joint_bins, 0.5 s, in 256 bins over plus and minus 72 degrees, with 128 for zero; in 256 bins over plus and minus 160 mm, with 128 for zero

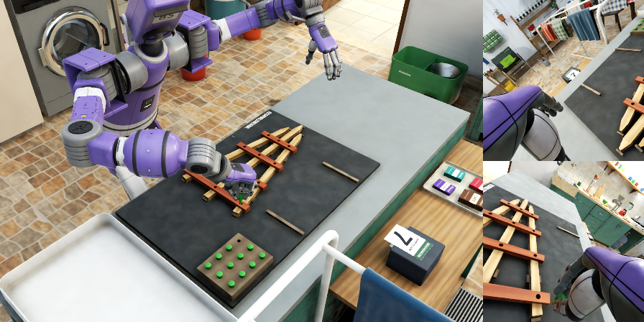R joints 130 44 -97 84 117 -56 -35, 589 -118 98, 0 4 -100, 37 93 3, 5, tips 15 36 124, 24 55 125, 6 57 125, -10 42 56. L joints 123 85 -60 106 94 -82 8, 472 387 229, 0 0 -100, -97 25 0, 96, tips 15 12 123, 21 -106 124, 4 -106 125, -13 -107 122. Torso joints 342. Base. Camera 1214 -783 1007, -52 55 -65, 73 68 0

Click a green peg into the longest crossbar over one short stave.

126 129 124 138 123 138 135 0 128 128 128 128 128 128 128 128 128 128 128 128 127 128 127 128 128 129 128 255 128 128 128 128 128 128 128 128 128 128 128 128 131 128 128 128
